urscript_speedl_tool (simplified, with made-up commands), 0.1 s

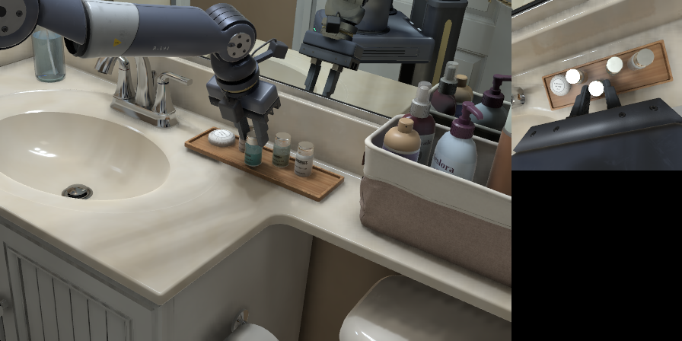R 33 516 1019, 24 91 34, 82 0 -57, 28. Camera 578, 4 50 87, 100 -7 0

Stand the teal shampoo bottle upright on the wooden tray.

speedl(in_tool([0.000, 0.000, 0.000, 0.00, 0.00, 0.00]), a=5)
rq_move(156)
